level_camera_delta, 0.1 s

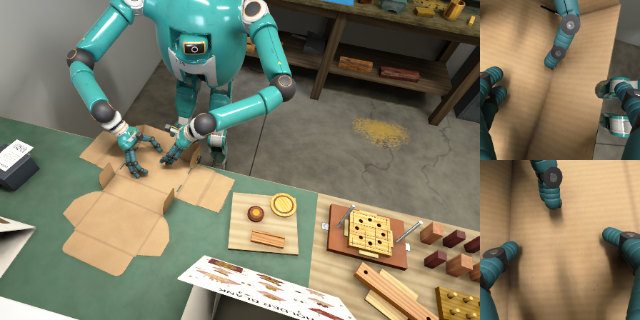R -264 939 689, 57 80 -21, -39 3 -92, 102, tips 0 -55 146, 12 53 146, -12 76 142. L -197 911 740, -59 77 24, 13 -21 97, 120, tips 0 69 145, 12 -68 146, -12 -68 147. Base. Camera 962, 6 80 60, 100 -7 0

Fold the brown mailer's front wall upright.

R500517508510501498478t500500500i500500500m500455505 L500501499500500500499t500500500i500500500m500500500 B500500500
